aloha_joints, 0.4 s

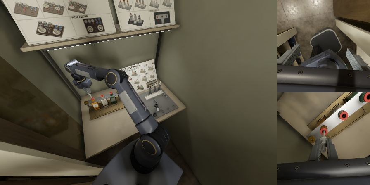R joints -4 62 22 40 -38 88 76, 650 -124 240, 0 1 -100, -83 -56 0, 14. L joints 6 -33 -12 112 -26 94 35, 169 386 390, 0 0 -100, 82 -57 0, 110. Torso joints 587. Base. Head -45 48. Camera 27 -55 779, 47 -47 -75, -71 -70 0
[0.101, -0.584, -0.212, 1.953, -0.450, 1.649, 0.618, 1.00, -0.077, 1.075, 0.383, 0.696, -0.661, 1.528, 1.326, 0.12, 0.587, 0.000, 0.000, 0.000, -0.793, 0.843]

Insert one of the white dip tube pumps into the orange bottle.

[0.101, -0.584, -0.212, 1.953, -0.450, 1.649, 0.618, 1.00, -0.040, 1.104, 0.388, 0.773, -0.682, 1.430, 1.352, 0.00, 0.587, 0.000, 0.000, 0.000, -0.792, 0.843]
